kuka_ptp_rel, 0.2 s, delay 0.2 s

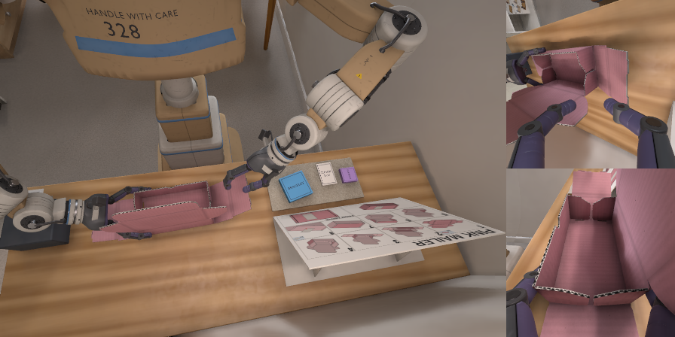R joints 59 37 -85 72 -38 31 123, 421 -114 40, 0 84 -54, 100 0 0, 111, tips 0 -63 147, 0 64 147. L joints 84 46 -89 105 -54 6 56, 422 143 152, 14 -56 -81, 9 83 -56, 36, tips 0 26 146, 0 -27 147. Torso joints 562. Base. Camera 618 104 754, -37 13 -92, 16 98 7

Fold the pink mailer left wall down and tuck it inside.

R: PTP_REL {A1 0.59, A2 0.01, A3 -0.09, A4 1.25, A5 -0.79, A6 -2.10, A7 0.79}
R: GRIP(99.1)
L: PTP_REL {A1 -3.37, A2 1.21, A3 -1.41, A4 -4.41, A5 2.29, A6 1.87, A7 -5.80}
L: GRIP(24.0)
L: SET_thumb({thumb_x 0.0, thumb_y -1.1, thumb_z 0.1})
L: SET_index({index_x 0.0, index_y 2.1, index_z 0.0})
